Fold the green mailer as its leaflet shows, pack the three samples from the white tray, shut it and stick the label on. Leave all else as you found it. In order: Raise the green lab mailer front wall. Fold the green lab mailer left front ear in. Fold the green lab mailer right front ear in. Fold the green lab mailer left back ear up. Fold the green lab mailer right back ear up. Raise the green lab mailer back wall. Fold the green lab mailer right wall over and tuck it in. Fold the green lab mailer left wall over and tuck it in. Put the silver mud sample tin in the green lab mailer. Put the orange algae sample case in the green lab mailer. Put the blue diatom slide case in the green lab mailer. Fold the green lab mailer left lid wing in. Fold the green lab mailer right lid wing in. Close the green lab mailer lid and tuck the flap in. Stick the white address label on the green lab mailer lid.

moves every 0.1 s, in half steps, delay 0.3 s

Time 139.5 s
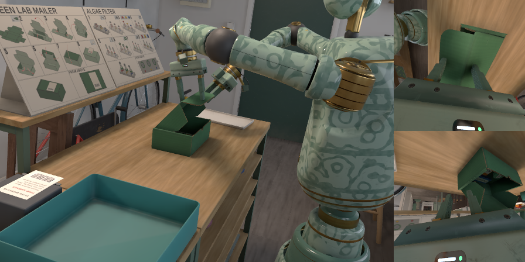C518 R514587611438576479542510410040e603521661 L504578565524597493409525532060e519525502

R486514491506460489506
R483518487506462489500
R482522485506462489508
R484522483506462489500
R484524481506462489500
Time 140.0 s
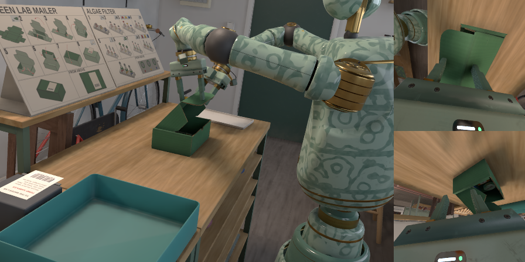C518 R511589611455583466569509428052e597523659 L504578565524597493409525532060e519525502

R483528479506464489500
R483530479506468490500
R489520486505480493500
R496508493502490498500
hold
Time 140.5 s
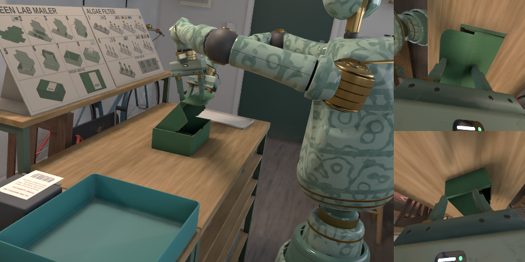C518 R506596606478588459590503457060e584530652 L504578565524597493409525532060e519525502

R502500500
hold
hold
R497506497502498500500 L504502501500498502500
R496514493502496500500 L507506503501494506500
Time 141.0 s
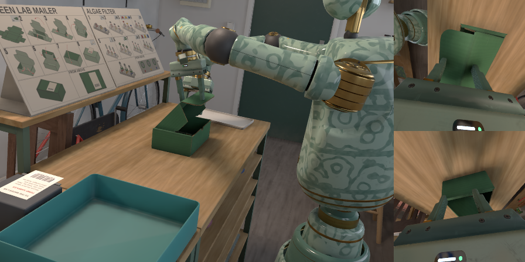C518 R505599604484590458594500466060e580533649 L504578565524597493409525532060e519525502

R496518491500496502500 L505510503503496516500
R496516491498496502500e492504492 L502512502508498525500
R499510494e492502493 L500514500510500528500
L496518501510500528500
L490526502508500525500
L488526503506500517500
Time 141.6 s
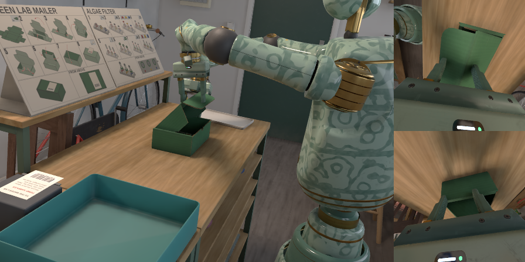C518 R504601603485589458595501469060e578534647 L505580566511599497405511530060e518524496

L486526503
L482524504500500498500
L482524504495500487500
L484522503494500483500
L490526502497500497500
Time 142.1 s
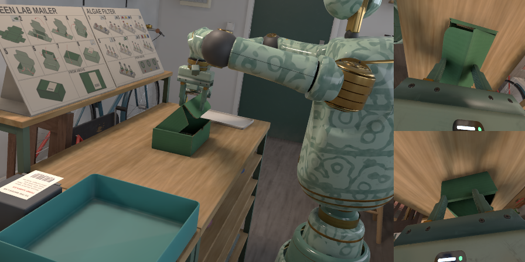C518 R504602603485589457595501469059e578534647 L503585566495600502405495530061e517526493

L500532498503500514500
L505536497507500523497
L509534496510500525507
L511532493507500523500
L511528493507500521500
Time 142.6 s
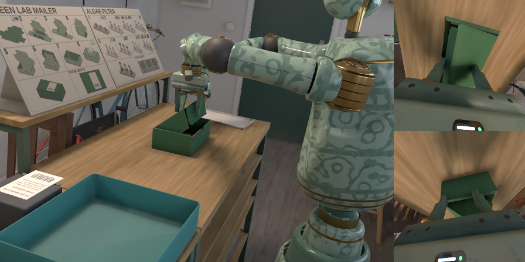C518 R504601603485589457595501469059e578534647 L501591567496600502405495530061e516531494

L507522496505500513490
L507514496501500504509
L515514493495500487500
L521514491490500474520
L519516494489500470500
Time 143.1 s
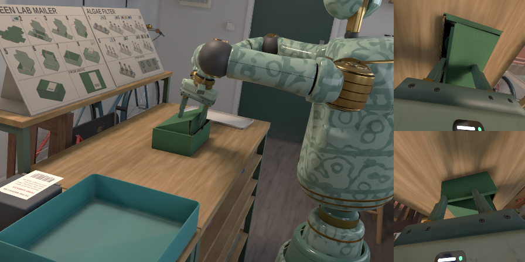C518 R504601603485589457595501469060e578534647 L503597566476597509408474529054e515532490

L515514495490500475504
L513516495493500479500
L507514496494500483500
L504514499495500485500
L504512499495500487500
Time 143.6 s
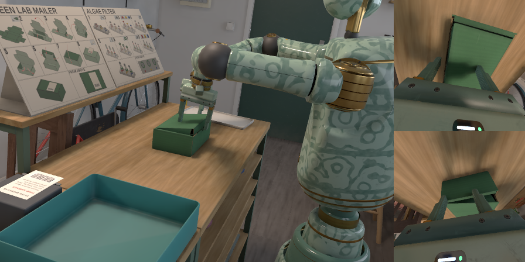C518 R504601602486589457595501469060e578534647 L507599565493600503405493530083e516534492

hold
hold
L502508500
hold
hold
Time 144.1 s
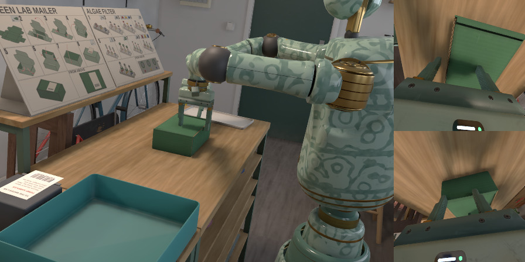C518 R504601602485589457595501469060e578534647 L507601565502600500405502530083e516536493

R501496506 L502488500
R503480514506500499500 L502468498
R505458523516500497500 L493442485498498498500
R511442530527500494488 L484432467499494504500
R513436532535500490500 L465450444499486513500
R511442530532500489469 L447476428496478519495
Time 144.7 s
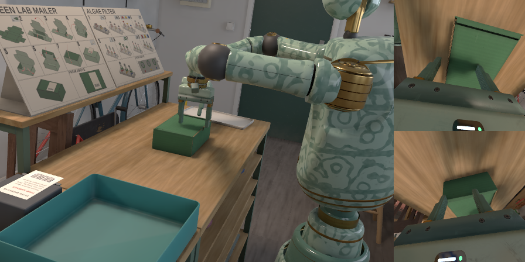C518 R504599604486590460595501469060e578533647 L507597564503600500405503530082e516534493

R504464520521500493500 L436490422495474524500
R502486508509500496487 L436494422495472526490
R502498502 L438494426495472526500
R502498500500500500500 L438496422495472526493e504480454
L439494421495474526500e506482454
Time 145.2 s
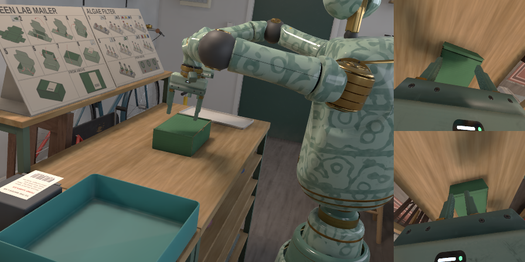C518 R506586611492598482595502469013e577520644 L495588548488599496402488514071e515525481

L439494421495474526494
L440494423495472526500
L438494422495472526493
L438492422493474526500
L439492421493474526494
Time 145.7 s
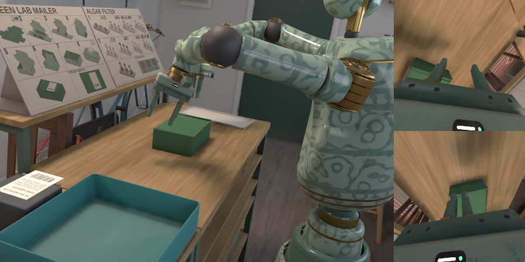C518 R506586611493598482595501469011e577519643 L477586525465593486408464488058e517521465

L441494421495472526500
L441498419495472526493
L439506421495474526500
L442514423495474526496
L442518423496472528500
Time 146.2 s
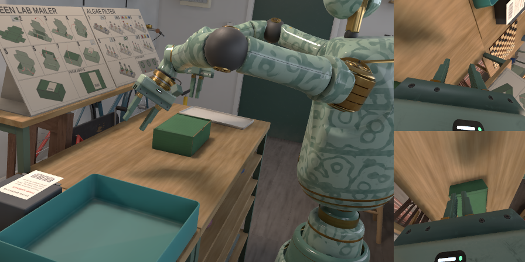C518 R506586611493598482595501469011e577519643 L462585506452583472422445470038e518522458

L441522421496472528500
L443524420495474526500
L443524420495474526500e497526503
L443524420495474526500e494524511
L444522422496474528500
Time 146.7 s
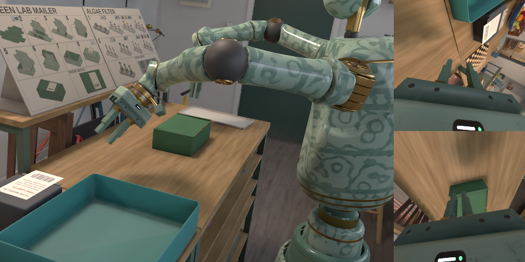C518 R506586611493598482595501469011e577519643 L445590483443568454449426455034e518529453

L447522426495474526500
L450520433497476523500
L468514456499486515500
L487506480499494506500
L497500497
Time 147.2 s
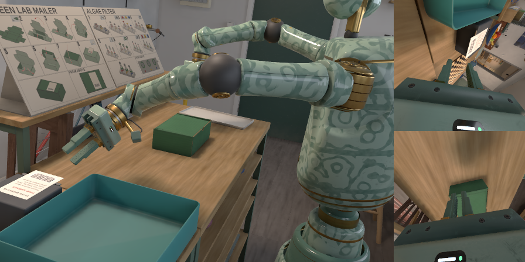C518 R506586611493598482595501469011e577519643 L432596464442554439476417450034e517536456

hold
hold
hold
L495502485
L489504468
L485506458500502502500
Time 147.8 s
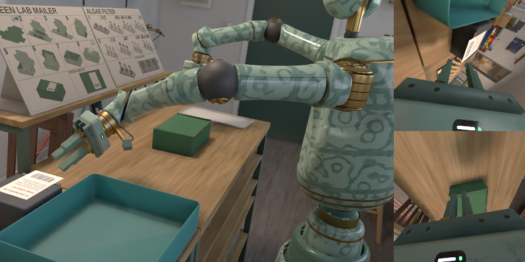C518 R506586611493598482595501469011e577519643 L429597460443551436483416449034e516539459

L483504461
L485504462
L486504466
L491502477
hold
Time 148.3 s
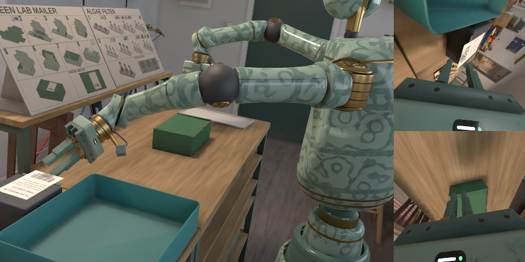C518 R506586611493598482595501469011e577519643 L426598452442550436483415449034e517541457

hold
L502498500500500500466
hold
hold
hold
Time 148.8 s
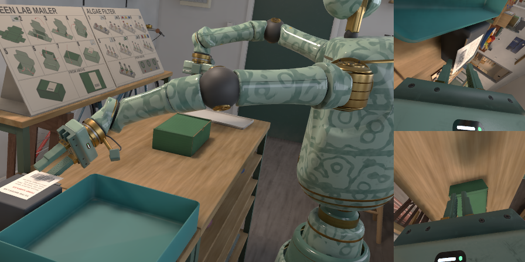C518 R506586611493598482595501469011e577519643 L424599447442550436483415449034e517542456

hold
hold
hold
L502502502
L502492500
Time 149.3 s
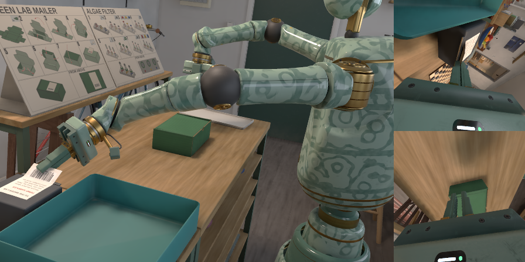C518 R506586611493598482595501469011e577519643 L424597447441548435484414451000e517542456

L502480500
L502466502
L507442515
L515420529500502500500
L528428551500510500500
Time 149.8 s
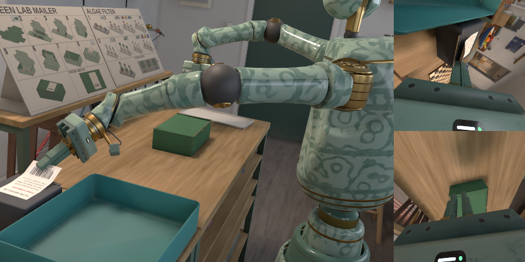C518 R506586611493598482595501469011e577519643 L424593447441550436483415450000e518540454

L540450569498520502500e512460471
L551476583499528504500e512472471
L559492589497530505500e514480472
L562496593497532505500e510486481
L562498595499534504500
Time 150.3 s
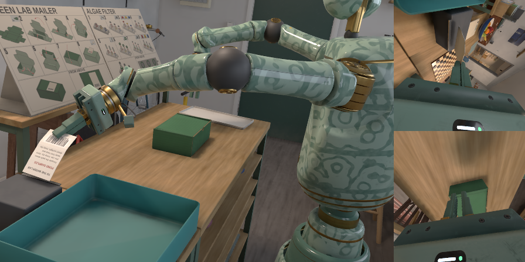C518 R506586611493598482595501469011e577519643 L430579459435549442479415452000e520531449

L562498595499534504500
L562498597499534504500
L562498597497534505500e495494513
L564498596497534505500e493494516
L564498596499534504500e492494520
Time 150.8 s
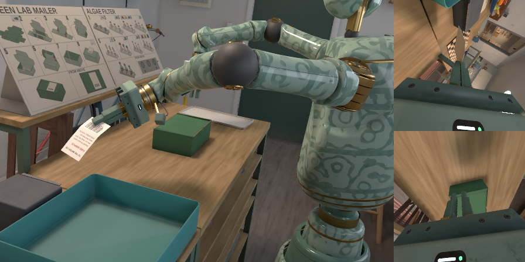C518 R506586611493598482595501469011e577519643 L447578486417544466469413463000e522528444

L564498596499534504500e490494529
L565498598499534504500
L564500596497534503500
L564500594497534503500
L564502596499534504500e486502548
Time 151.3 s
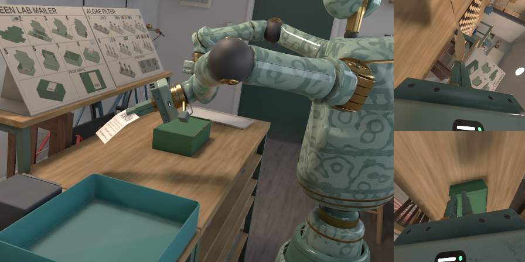C518 R506586611493598482595501469011e577519643 L463577512409540492463410475000e520526450

Re500494498 L566506594499534504500e487502552
L566506596499534504500e488504556
L566506594499534504500e490506557
L566506594497534505500e493506561
L566506594497534505500e495506562
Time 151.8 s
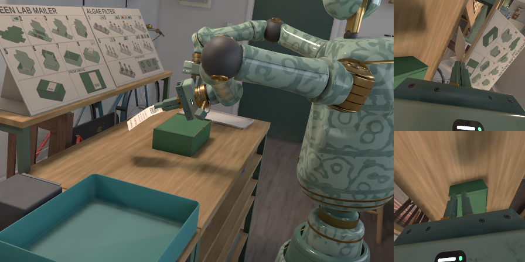C518 R506586611493598482595501469011e577518643 L480578538409536519461409489000e516527463

L568508595499534504500e495506562
L568508595499534504500e497506562
L566506592499534504500e504504563
L559514581499530504500e504504556
L551524564499524504500e505512550
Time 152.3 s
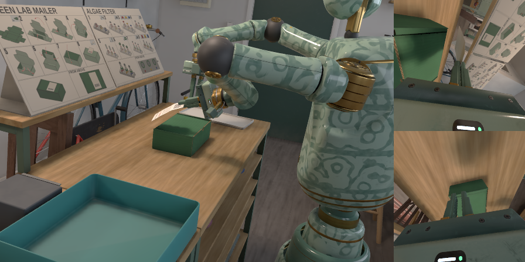C518 R506586611493598482595501469011e577519643 L497580563417533545464407502000e515529480

L531520538498516502500
R500500500 L514508517
hold
hold
hold
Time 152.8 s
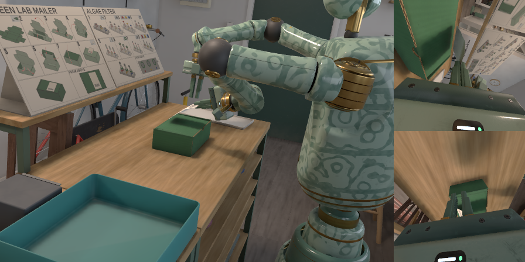C518 R506586611493598482595501469011e577518643 L508584578426532559468406510000e516531491

R484508465 L496506501
R469514427 L495514503
R461518408 L502520500499500494500
R462518410 L511522495497502488500
R461520408e451518429 L516526497494502483500
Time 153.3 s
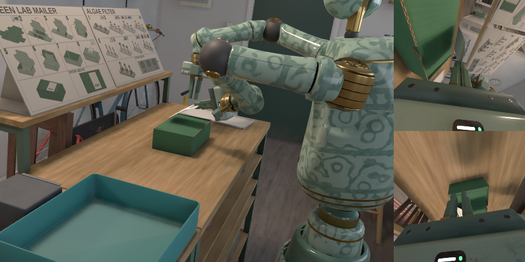C518 R504587607493598482595501469011e576519641 L507585578426532559467406510000e516531491

R462524412e452522425 L515528495493500479500
R470538431498500500500e464528438 L511530495492498473500
R482548455 L507530496490500474500
R492542481 L504518499494500481500
R497528495 L504506499
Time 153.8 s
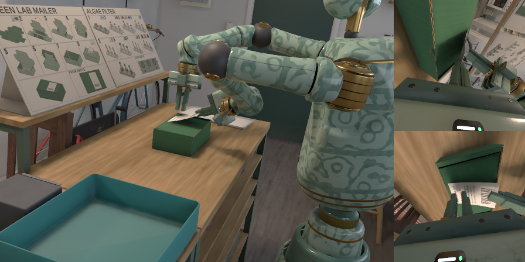C518 R493595582494598482595501470011e561525620 L510593577433546557452413514000e516532491

R500512500 L502502500
L504506499500502500514
hold
L500502500500500500500
hold
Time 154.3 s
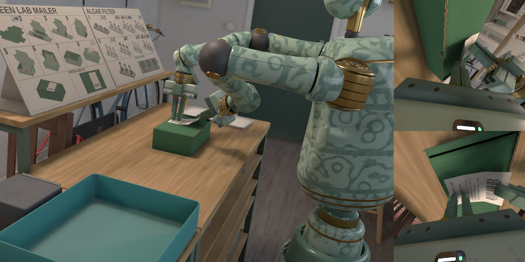C518 R492600580493598481595501469011e559529618 L510596577437553556445418516005e516532490

L502500500
L511498495
R502508500 L523500493e502498508
R502496500 L534498488
R508484498 L539494481498500498500
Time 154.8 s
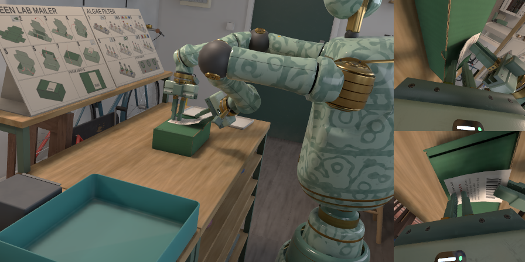C518 R492600580493598482595501469011e559529618 L512596577437553556445418517014e515532490

R535482490 L515484449490494492500
R562490482 L488472417482490484509e497440433
R550510485 L472468402477488479500
R521522493 L466468401476486477507
R504520499 L458468405476486477500
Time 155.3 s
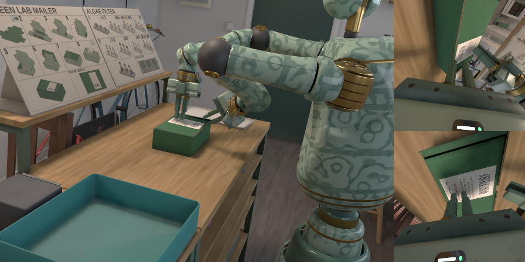C518 R498598578493598481595501469011e562525623 L516593566439561551440423520023e515527484

R500504500e499496496 L454468406476486477500
R500492500 L451466407476486477500
R506480499 L449466407476488477500
R537480490 L451466408476488477500
R563492480 L456466413479488478500
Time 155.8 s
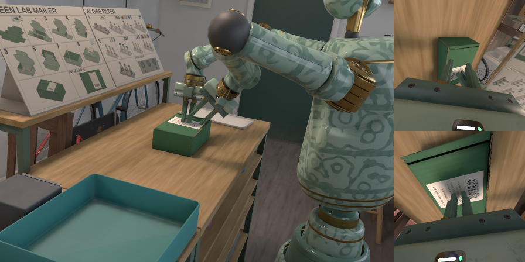C518 R501600577493598481595501469011e562524623 L506585541449581529423442526030e520511460

R552512484 L473476444487492487500
R521524493
R502520502
hold
hold
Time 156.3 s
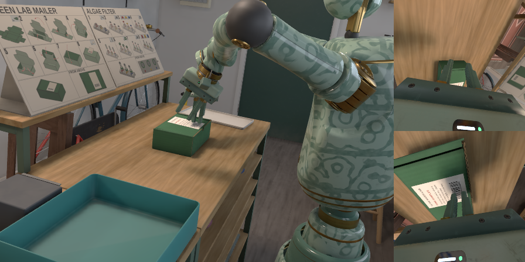C518 R510600574493598482595501469011e565521627 L497579524460590514414457527030e526507448

R500472502
R502442508502500500500e513462503
R511438539507500503500e527448519 L500498500
R520454573513500505508
R525464595518500506500
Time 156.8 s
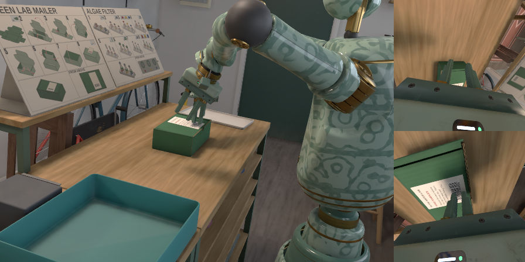C518 R510595575493598482595501469011e566517628 L497579524460590514414457527030e526507448

R524464599518502506506
R526466597518502506500
R528466596518502506508e554468539
R525466593518500506500
R523468585516500507507
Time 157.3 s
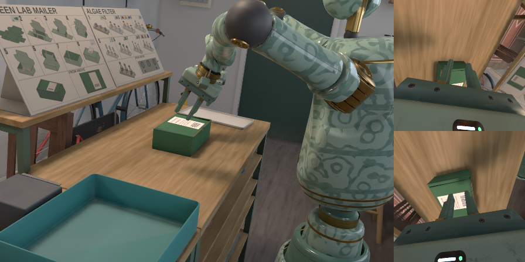C518 R515586594488599494595510469025e575509636 L497579524460590514414457527030e526507448

R515480556511500504500
R506490527506502501500
hold
hold
R502498500
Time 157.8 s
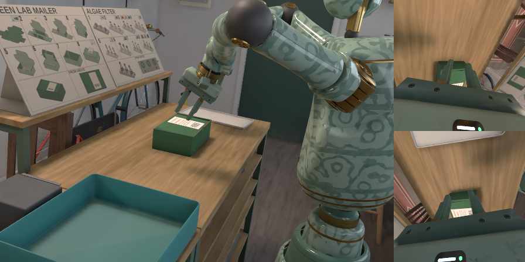C518 R520579614483598506594518470040e589503646 L497579524460590514414457527030e526507448

hold
R499502494500500500497
R488512464493498497497
R475522432487498497500
R467528415485498495500
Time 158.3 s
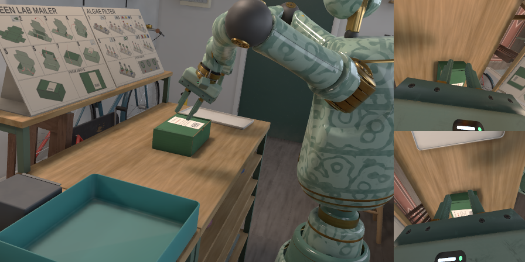C518 R520578614483598507594518470040e589503646 L497579524460590514414457527030e526507448

R468530413485498495496e445522457
R468528413485500495500
R469526415485500495500
R466528413483498496500
R469534417483498496495
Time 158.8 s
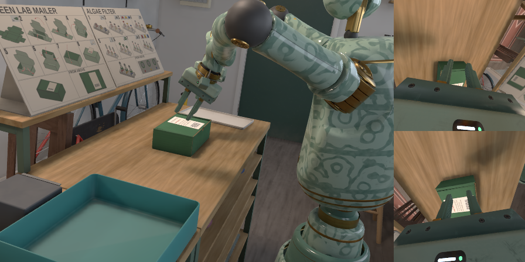C518 R513585596487599496595511470033e578507638 L497579524460590514414457527030e526507448

R478548437487500497500
R487556462e474540475
R495548485496500501500e487526489
R499532496
R502520502
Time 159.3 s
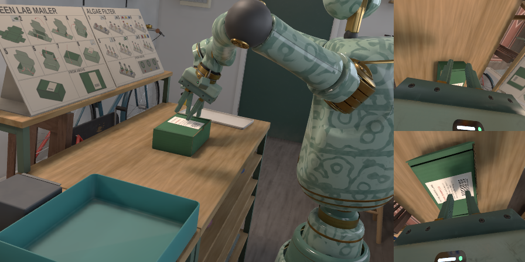C518 R506595576492598483595503469028e566518627 L497579524460590514414457527030e526507448

R502512502
R502512502
hold
hold
R502476502
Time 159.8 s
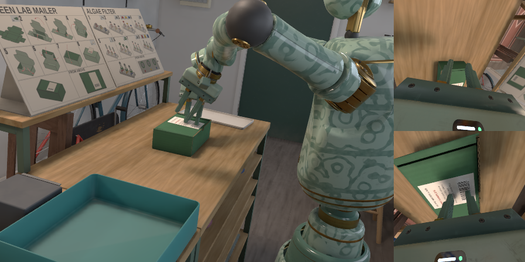C518 R505601575490598482595504469028e564522626 L497579524459590514414457527030e526507448

R504444507502500498500
R515436538506500501500
R531450573513500503508e540452540 Le500500500
R535462595518500506500e549450546
R535464595518502506511
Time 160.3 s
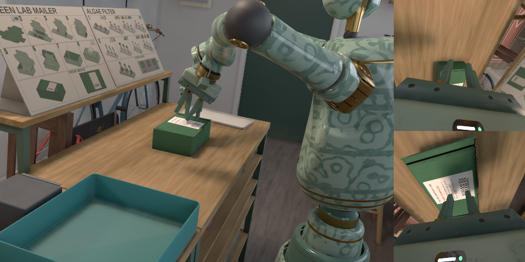C518 R506592578491598484595504469028e567517628 L497579524460590514414457527030e526507448

R537466594517502504500
R537466594517502504508
R535466593517500504500
R533468583515500505508
R522478554511500504500e535482519
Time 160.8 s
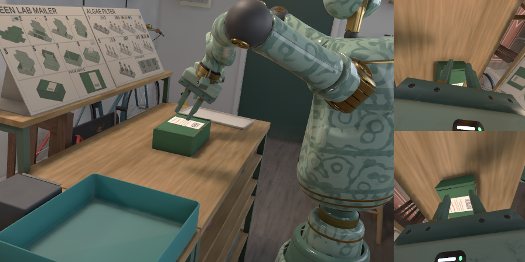C518 R515583602485599499594514470052e581507641 L497579524460590514414457527030e526507448

R512490526
hold
R500498502
hold
hold
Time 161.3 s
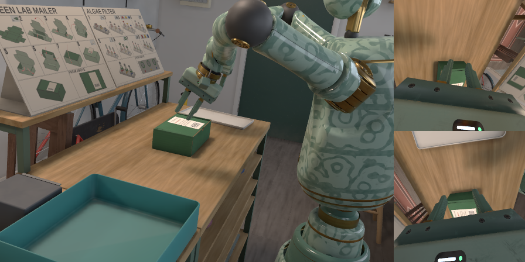C518 R520578615482598506594519471060e589503646 L497579524460590514414457527030e526507448

hold
hold
hold
hold
hold
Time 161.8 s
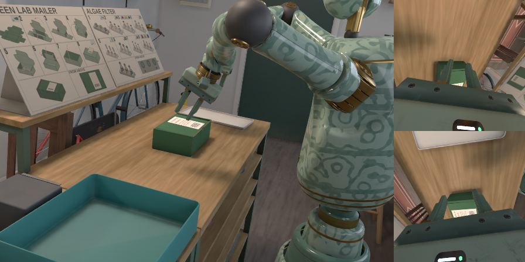C518 R520578615483598506594518471060e589503646 L497579524460590514414457527030e526507448

hold
hold
hold
hold
hold
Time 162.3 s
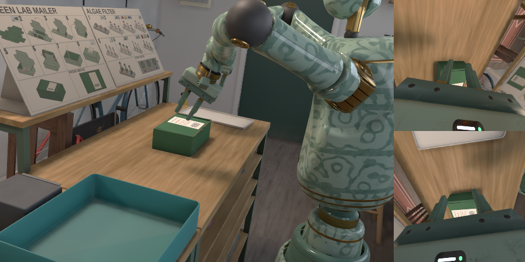C518 R520578615483598506594518471060e589503646 L497579524460590514414457527030e526507448

done
